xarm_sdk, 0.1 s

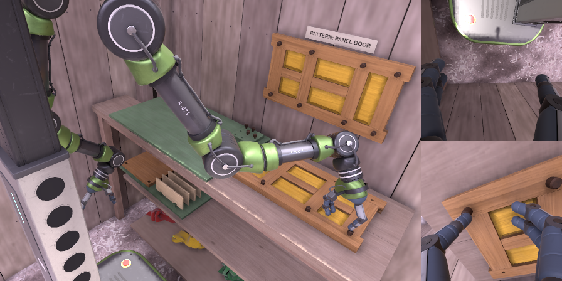R 494 -615 907, 0 -3 -100, 26 96 -3, 58, tips 0 -38 145, 12 36 147, -12 37 146. L 109 221 619, -17 0 -98, -98 0 17, 126, tips 0 75 145, 12 -74 147, -12 -74 147. Base. Camera -257 -734 1574, 63 56 -54, 68 -73 5
right.set_servo_cartesian([493.8, -614.5, 907.2, -178.2, 0.4, 164.7])
right.set_gripper_position(389)
right.move_thumb(0.0, -38.3, 145.1)
right.move_index(11.5, 36.5, 146.6)
right.move_middle(-11.5, 36.6, 146.1)
left.set_servo_cartesian([108.9, 220.7, 618.7, 170.0, 0.1, -90.0])
left.set_gripper_position(850)
left.move_thumb(0.0, 75.2, 145.4)
left.move_index(11.5, -74.1, 146.5)
left.move_middle(-11.5, -74.1, 146.5)
base.move(0.0, 0.0, 0.0)

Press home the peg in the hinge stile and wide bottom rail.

right.set_servo_cartesian([493.4, -611.2, 888.3, -178.9, 0.2, 164.8])
right.set_gripper_position(386)
right.move_thumb(0.0, -37.8, 145.6)
right.move_index(11.5, 36.6, 146.6)
right.move_middle(-11.5, 37.0, 146.2)
left.set_servo_cartesian([109.2, 220.6, 618.7, 169.9, 0.0, -90.0])
